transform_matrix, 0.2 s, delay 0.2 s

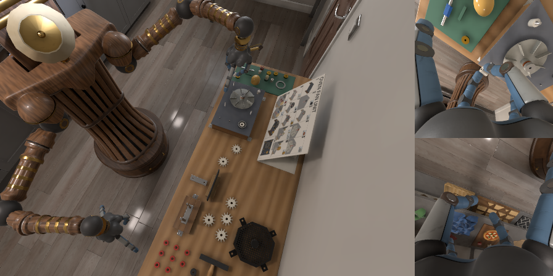R 632 -435 737, 0 0 -100, 10 99 0, 44, tips 0 -32 179, 146 0 157, 0 32 179, -146 0 157. L 637 550 1015, -2 -1 -100, 98 18 -2, 10, tips 0 12 179, 129 0 170, 0 -17 180, -130 0 170. Base. Camera 1023 -163 1938, -27 31 -91, 78 62 -2
right matrix: -0.995 0.100 0.002 0.632 0.100 0.995 0.000 -0.435 -0.002 0.000 -1.000 0.737; gripper: 0.044; thumb: 0.000 -0.032 0.179; index: 0.146 0.000 0.157; middle: 0.000 0.032 0.179; ring: -0.146 0.000 0.157
left matrix: -0.184 0.983 -0.016 0.637 0.983 0.184 -0.008 0.550 -0.005 -0.017 -1.000 1.015; gripper: 0.010; thumb: 0.000 0.012 0.179; index: 0.129 0.000 0.170; middle: 0.000 -0.017 0.180; ring: -0.130 0.000 0.170
base: 0.000 0.000 0.000

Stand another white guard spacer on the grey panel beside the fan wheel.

right matrix: -0.995 0.100 0.002 0.631 0.100 0.995 0.002 -0.435 -0.002 0.002 -1.000 0.738; thumb: 0.000 -0.031 0.179; middle: 0.000 0.031 0.179
left matrix: -0.184 0.983 -0.003 0.643 0.983 0.184 0.000 0.552 0.000 -0.003 -1.000 0.998; gripper: 0.000; thumb: 0.000 0.007 0.176; middle: 0.000 -0.008 0.175; ring: -0.129 0.000 0.170
